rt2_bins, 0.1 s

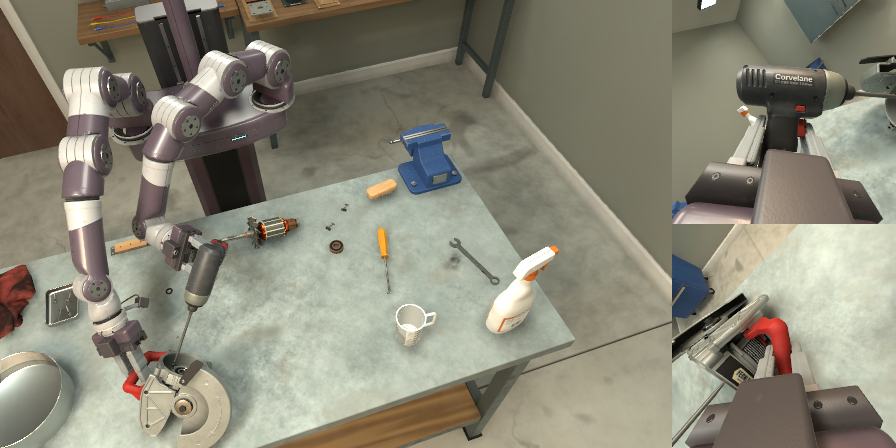R 674 -283 967, 59 11 -80, -32 -88 -35, 22. L 536 -68 1100, 81 59 8, 43 -49 -76, 51. Base. Camera 1210 42 2007, -60 16 -78, 30 95 -3

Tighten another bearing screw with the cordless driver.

0 128 128 128 128 128 128 255 128 128 128 128 128 128 141 128 128 128
